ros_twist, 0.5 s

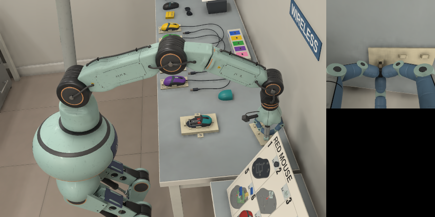R 639 -118 30, 1 1 -100, 38 92 1, 6, tips 0 -11 132, 9 5 132, -9 5 132. Camera 288 -1112 1083, -2 76 -65, 99 -7 -11

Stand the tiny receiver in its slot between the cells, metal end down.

twist: {linear: {x: 0.000, y: 0.000, z: 0.033}, angular: {x: 0.00, y: 0.01, z: 0.00}}
gripper: {position: 0.000}
thumb: {thumb_x: 0.000, thumb_y: 0.000, thumb_z: 0.000}
index: {index_x: 0.000, index_y: 0.000, index_z: 0.000}
middle: {middle_x: 0.000, middle_y: 0.000, middle_z: 0.000}
